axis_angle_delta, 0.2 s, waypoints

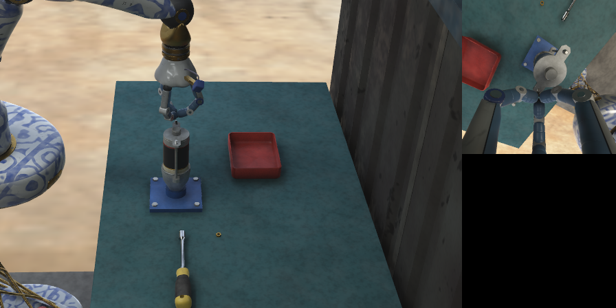R 476 164 196, 2 -5 -100, -89 -45 0, 5, tips 0 -10 132, 9 5 132, -9 6 132. Base. Camera 1089 -1169 1113, -28 77 -57, 93 36 4

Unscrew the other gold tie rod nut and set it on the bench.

position: 0.0 0.0 0.0; rotation: -0.02 0.15 -0.99 0.2; gripper: 0.0; thumb: 0.0 0.4 -0.3; index: -0.6 -0.4 -0.5; middle: 0.4 -0.4 -0.3
base: 0.0 0.0 0.0
